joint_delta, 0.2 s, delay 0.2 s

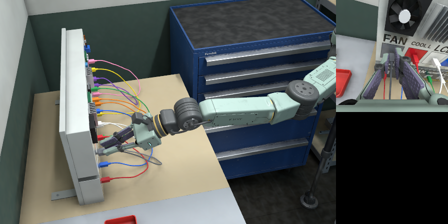R joints -54 92 80 40 85 32 -1, 1024 426 183, 91 12 -39, 22 -95 22, 12. Torso joints 598. Base. Camera 814 1185 914, 4 -78 -62, -100 -3 -3

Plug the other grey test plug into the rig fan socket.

R534494479440480501552488 B500500500
